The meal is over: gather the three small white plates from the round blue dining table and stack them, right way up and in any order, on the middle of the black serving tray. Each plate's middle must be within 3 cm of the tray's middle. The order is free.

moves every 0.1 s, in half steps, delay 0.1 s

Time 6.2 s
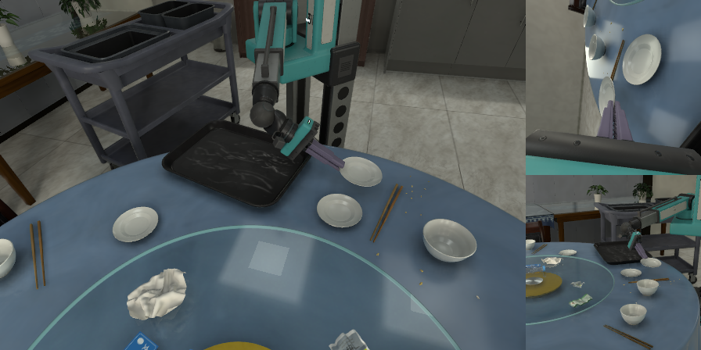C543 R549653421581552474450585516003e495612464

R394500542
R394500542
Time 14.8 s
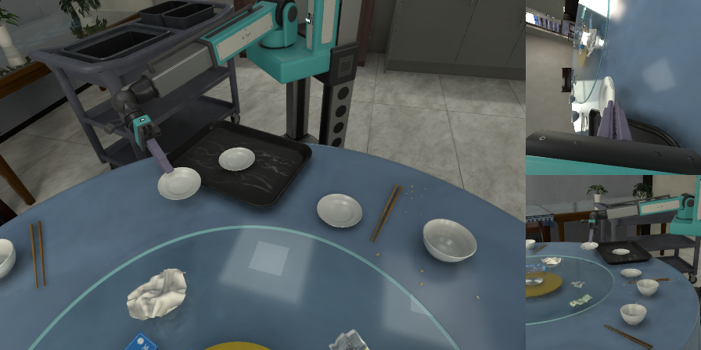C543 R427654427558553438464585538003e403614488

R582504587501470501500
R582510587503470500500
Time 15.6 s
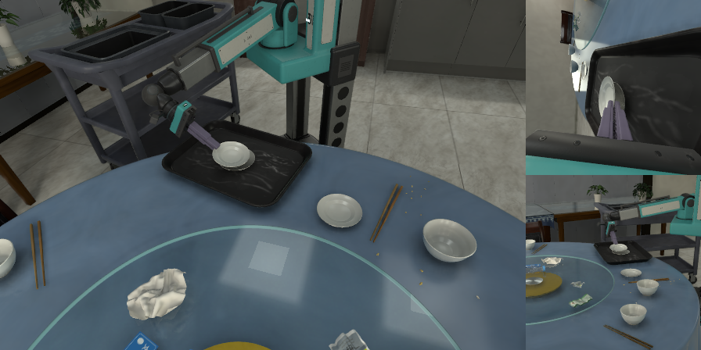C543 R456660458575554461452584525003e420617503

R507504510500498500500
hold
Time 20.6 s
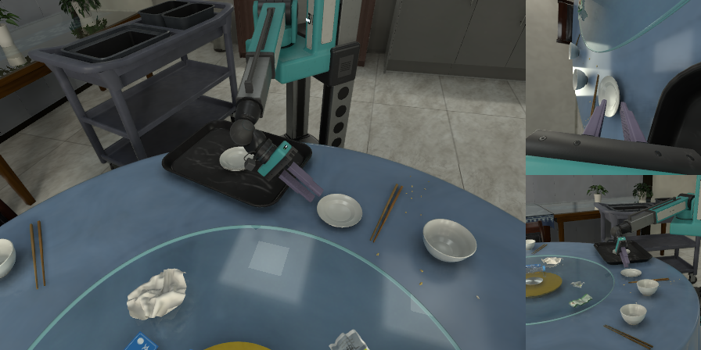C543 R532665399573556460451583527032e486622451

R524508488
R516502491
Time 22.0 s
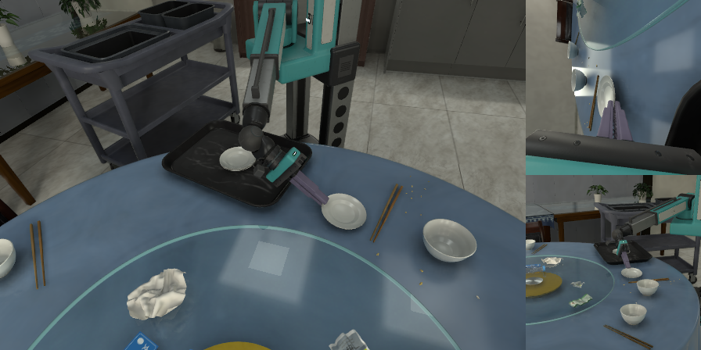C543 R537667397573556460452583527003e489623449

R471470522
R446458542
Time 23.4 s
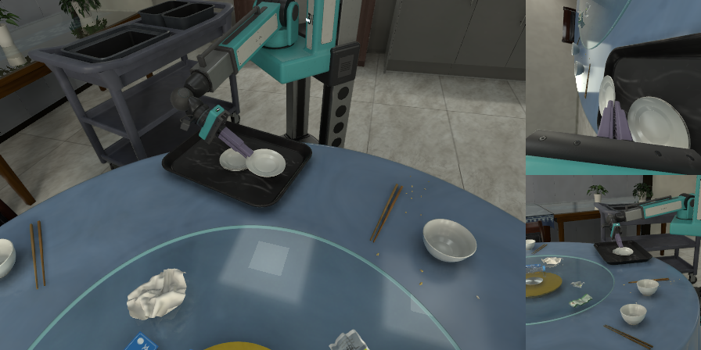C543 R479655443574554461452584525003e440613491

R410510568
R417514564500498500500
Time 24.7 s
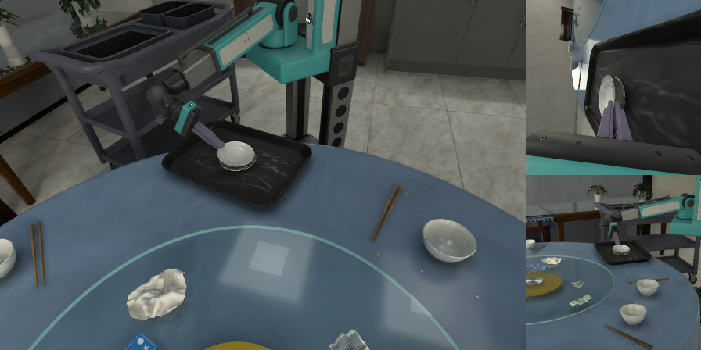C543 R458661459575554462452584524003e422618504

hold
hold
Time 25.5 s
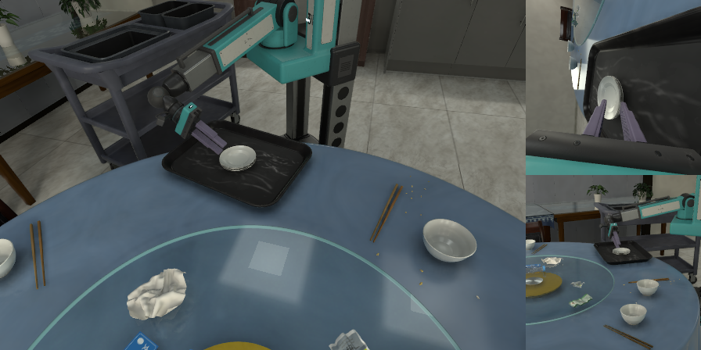C543 R458662459575554462452584524032e422619504

R474490513500500500540
R464466517500500500540
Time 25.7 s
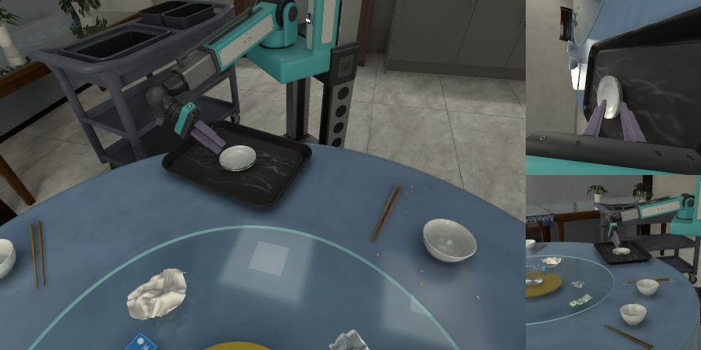C543 R455661461575554461452584525032e420618505

R463442519500498500540
R464430517500500500540
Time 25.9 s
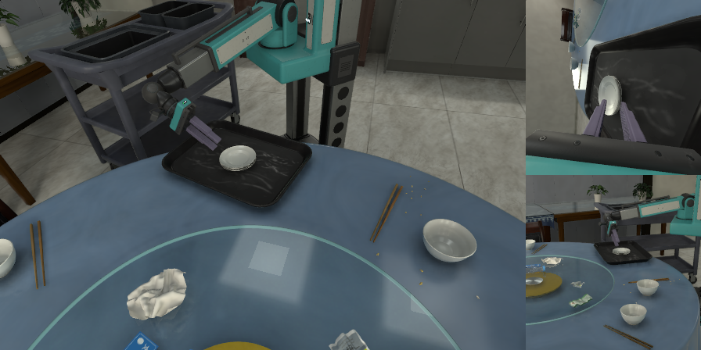C543 R451655463575554462452584524048e416613507

R468432516500500500540
R477448513500500500540
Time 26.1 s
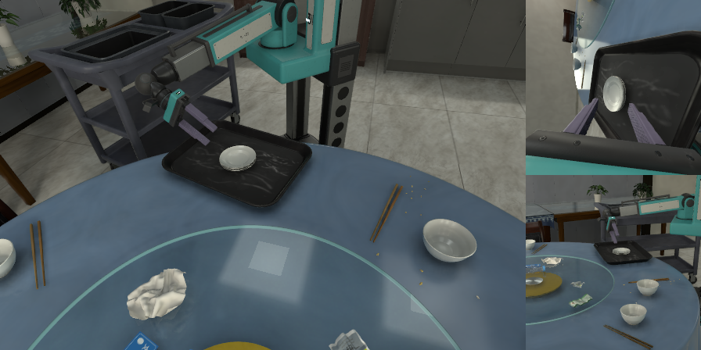C543 R448648464575554462451584524072e413607508

R486466508501500499540
R493482504500500497540
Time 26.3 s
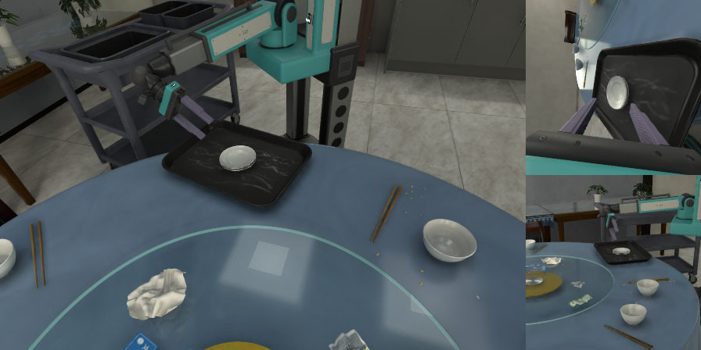C543 R446644465575555462452584525099e412603509

R497494500499500499529
hold
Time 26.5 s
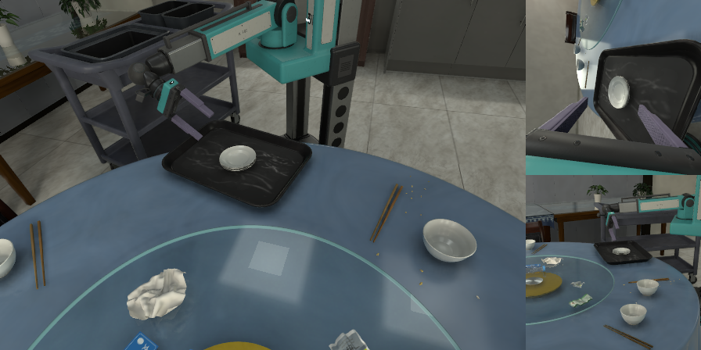C543 R445643466575554462452584525128e411603509

hold
hold
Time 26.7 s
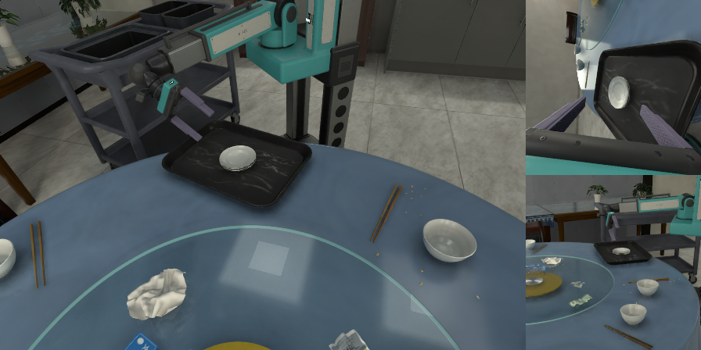C543 R446643465575554462452584525128e411603509

hold
hold
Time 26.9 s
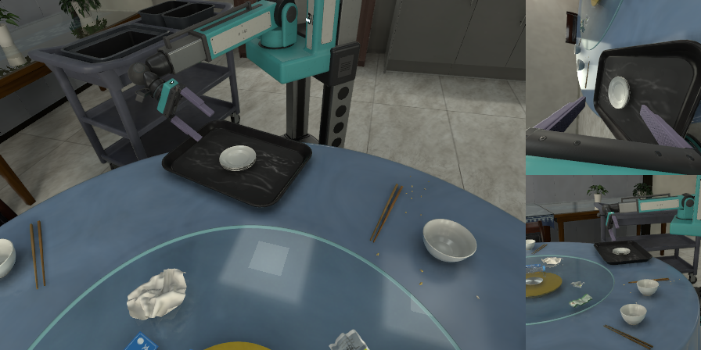C543 R446643465575554462452584524128e411603509

hold
hold
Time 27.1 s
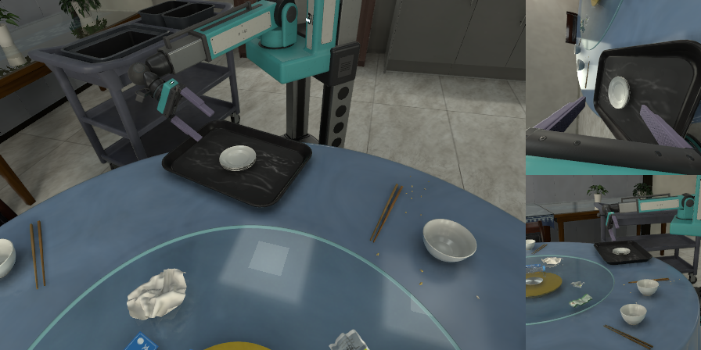C543 R446643465575554462452584524128e411603509

hold
hold
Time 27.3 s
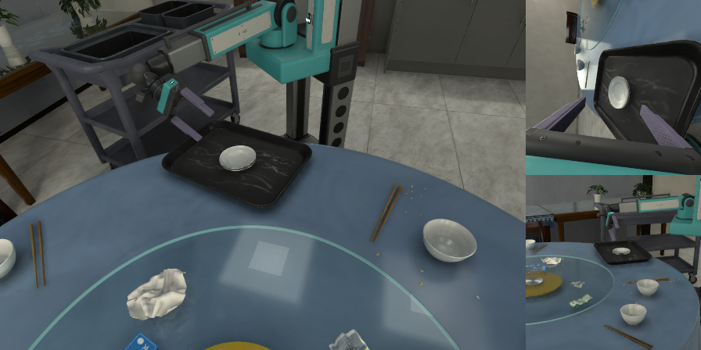C543 R446643465575554462452584524128e411603509

done
